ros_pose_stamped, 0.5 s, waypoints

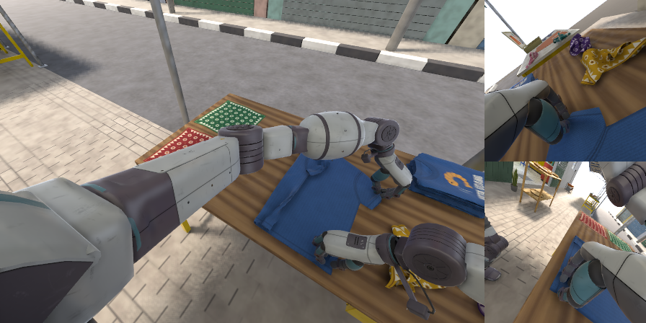R 453 -99 821, 0 0 -100, 6 100 0, 12, tips 22 40 153, 30 72 154, 6 72 154. L 788 -207 818, 1 0 -100, 7 100 0, 0, tips 23 -54 149, 29 -72 152, 6 -70 151. Base. Head 30 48. Camera 193 40 1418, 58 34 -74, 50 -87 0
right_pose: {position: {x: 0.4532, y: -0.0986, z: 0.8206}, orientation: {x: -0.028, y: -1.000, z: 0.001, w: 0.002}}
right_gripper: {position: 0.0116}
right_thumb: {thumb_x: 0.0215, thumb_y: 0.0403, thumb_z: 0.1532}
right_index: {index_x: 0.0299, index_y: 0.0725, index_z: 0.1543}
right_middle: {middle_x: 0.0059, middle_y: 0.0721, middle_z: 0.1540}
left_pose: {position: {x: 0.7877, y: -0.2074, z: 0.8179}, orientation: {x: 0.033, y: 0.999, z: -0.001, w: 0.005}}
left_gripper: {position: 0.0000}
left_thumb: {thumb_x: 0.0225, thumb_y: -0.0537, thumb_z: 0.1485}
left_index: {index_x: 0.0294, index_y: -0.0721, index_z: 0.1520}
left_middle: {middle_x: 0.0060, middle_y: -0.0696, middle_z: 0.1510}
base: {forward: 0.0000, left: 0.0000, turn_left: 0.000}
head: {pan: 0.524, tilt: 0.836}

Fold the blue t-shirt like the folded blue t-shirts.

right_pose: {position: {x: 0.4536, y: -0.0950, z: 0.8168}, orientation: {x: -0.028, y: -1.000, z: 0.002, w: 0.003}}
right_gripper: {position: 0.0000}
right_thumb: {thumb_x: 0.0214, thumb_y: 0.0494, thumb_z: 0.1527}
right_index: {index_x: 0.0299, index_y: 0.0649, index_z: 0.1544}
right_middle: {middle_x: 0.0059, middle_y: 0.0644, middle_z: 0.1540}
left_pose: {position: {x: 0.7885, y: -0.1984, z: 0.8137}, orientation: {x: 0.033, y: 0.999, z: 0.001, w: 0.005}}
left_thumb: {thumb_x: 0.0245, thumb_y: -0.0678, thumb_z: 0.1440}
left_index: {index_x: 0.0288, index_y: -0.0578, index_z: 0.1487}
left_middle: {middle_x: 0.0059, middle_y: -0.0653, middle_z: 0.1513}
base: {forward: 0.0000, left: -0.0001, turn_left: 0.000}
